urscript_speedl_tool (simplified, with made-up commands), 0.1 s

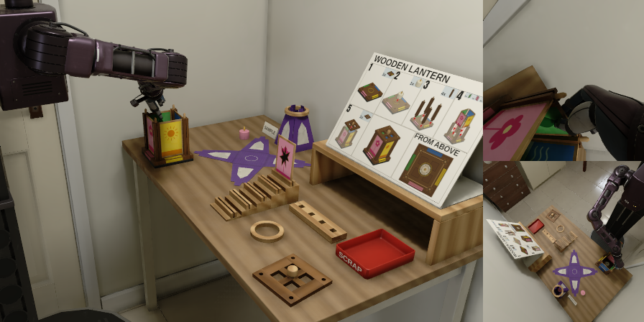R -276 574 1588, 33 91 23, -48 -5 88, 0, tips 13 33 105, 21 44 106, 6 44 105, -8 33 51, -17 32 46. Base. Camera 1512, 1 42 91, 100 -1 0

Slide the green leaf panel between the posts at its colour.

speedl(in_tool([0.000, 0.000, 0.000, 0.00, 0.00, 0.00]), a=5)
rq_move(255)
set_thumb([-0.005, -0.075, 0.025])
set_index([0.010, 0.036, 0.010])
set_middle([0.005, 0.036, 0.011])
set_ring([0.000, 0.000, 0.000])
set_little([0.000, 0.000, 0.000])
set_base([0.000, 0.000, 0.00])
